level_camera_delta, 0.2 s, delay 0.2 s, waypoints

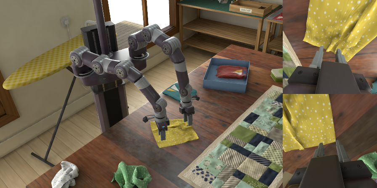R 24 1139 1225, 1 100 -1, 20 -1 -98, 40. L 193 1154 1353, 5 99 -12, -41 13 90, 40. Base. Camera 1214, -5 56 83, 100 9 0

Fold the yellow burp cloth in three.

R500530500 L520520435508516503500 B500500500
